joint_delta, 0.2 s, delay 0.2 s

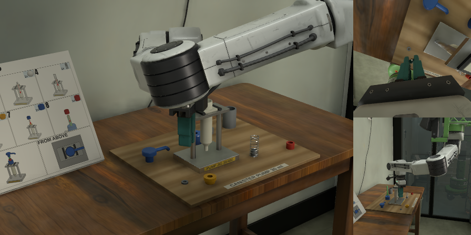R joints -83 76 101 113 -73 -85 111, 675 152 117, 0 0 -100, 59 -80 0, 12. Torso joints 412. Base. Camera -344 849 663, 78 -51 -37, -55 -83 -1

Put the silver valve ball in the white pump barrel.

R599538414503429437417495 B500500500
